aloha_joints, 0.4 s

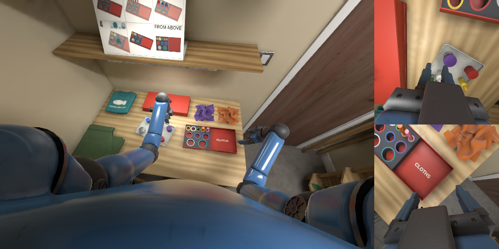R joints 26 6 105 26 -105 -73, 479 -309 128, 25 35 -91, 82 -57 0, 94. L joints 0 21 80 0 -101 -90, 562 216 86, 0 -1 -100, -100 0 0, 28. Torso joints 747. Base. Camera 97 9 856, 50 7 -86, 14 -99 0
[0.004, 0.363, 1.402, 0.008, -1.767, -1.574, 0.30, 0.459, 0.102, 1.826, 0.448, -1.827, -1.283, 1.00, 0.747, 0.000, 0.000, 0.000]

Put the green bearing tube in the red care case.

[0.139, 0.388, 1.358, 0.003, -1.748, -1.710, 0.30, 0.459, 0.102, 1.826, 0.448, -1.827, -1.283, 1.00, 0.747, 0.000, 0.000, 0.000]
